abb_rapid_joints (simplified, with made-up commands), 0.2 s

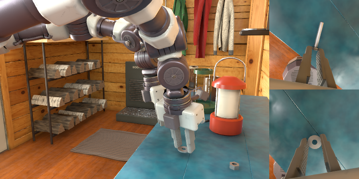R joints -62 139 47 101 -49 6 128, 583 -266 761, 27 11 -96, 36 -93 -1, 28. L joints 104 -15 -116 54 -64 20 149, 611 -111 768, 18 -9 -98, -26 -96 4, 13. Torso joints 527. Camera 220 -740 1052, 41 89 -22, 91 -42 -1
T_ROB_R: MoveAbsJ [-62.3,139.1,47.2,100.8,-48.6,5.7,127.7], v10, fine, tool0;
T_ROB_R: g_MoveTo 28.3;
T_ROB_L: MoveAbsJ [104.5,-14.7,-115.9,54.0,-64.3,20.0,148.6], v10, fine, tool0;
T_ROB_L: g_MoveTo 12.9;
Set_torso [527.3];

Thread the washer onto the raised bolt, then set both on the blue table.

T_ROB_R: MoveAbsJ [-58.7,138.1,47.7,99.8,-50.8,12.5,127.1], v150, fine, tool0;
T_ROB_R: g_MoveTo 19.6;
T_ROB_L: MoveAbsJ [106.4,-9.1,-109.3,72.0,-61.8,5.5,155.9], v400, fine, tool0;
T_ROB_L: g_MoveTo 0.3;
